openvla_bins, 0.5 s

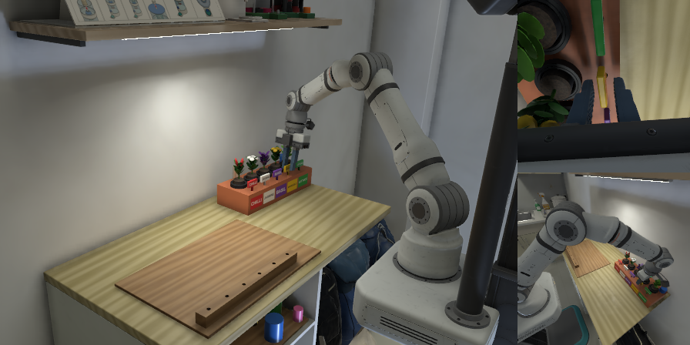R 103 -22 1690, -14 97 22, 78 24 -57, 22. Base. Camera 665, 3 -94 -35

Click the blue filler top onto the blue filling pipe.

128 128 127 128 129 126 14 128 128 128
